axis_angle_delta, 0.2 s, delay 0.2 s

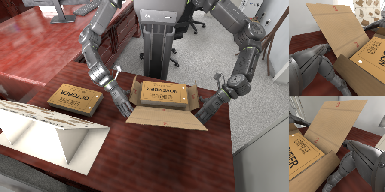R 558 -60 842, -26 57 -78, 91 41 0, 81, tips 12 -31 89, 17 111 90, 3 111 90, -10 111 88, -26 105 69. L 549 223 842, -22 -59 -78, -94 35 0, 81, tips 12 31 89, 17 -111 89, 3 -111 91, -11 -111 87, -26 -106 69. Base. Camera 977 53 1399, -64 -9 -76, -15 99 1

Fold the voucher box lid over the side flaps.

right position: -0.6 1.6 0.9; rotation: 0.55 -0.25 -0.80 12.4; thumb: 0.1 0.1 0.0; index: 0.1 0.0 0.0; middle: 0.0 0.0 0.0; ring: 0.0 0.0 0.0; little: 0.0 0.0 0.0
left position: -0.5 -1.6 0.9; rotation: -0.55 -0.30 0.78 12.4; thumb: 0.0 0.0 0.0; index: 0.2 0.2 0.1; middle: 0.0 0.0 0.0; ring: 0.0 0.0 0.0; little: 0.1 0.0 0.0
base: 0.0 0.0 0.0
